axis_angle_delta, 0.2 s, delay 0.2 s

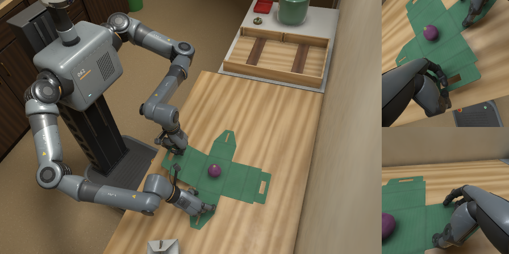R 691 -166 773, 11 56 -82, 96 -29 -7, 46, tips 17 4 122, 27 88 123, 6 44 75, -13 40 67. L 480 -64 841, -56 -13 -82, -74 -35 57, 0, tips 17 -36 108, 25 -59 109, 6 -45 63, -14 -42 57. Base. Camera 1004 -581 1859, -39 50 -78, 85 52 -9

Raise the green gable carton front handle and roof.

right position: -0.1 -0.1 -1.2; rotation: -0.89 -0.46 -0.01 1.0; gripper: 4.5; thumb: -0.6 0.1 0.0; index: 0.0 0.0 0.0; middle: 0.0 0.0 0.0; ring: 0.0 0.0 0.0
left position: 1.2 0.2 1.7; rotation: -0.21 0.98 -0.01 8.2; thumb: 0.2 -1.4 -0.8; index: -0.1 1.4 -0.9; middle: 0.0 0.0 0.0; ring: 0.0 0.1 0.0
base: 0.0 0.0 0.0
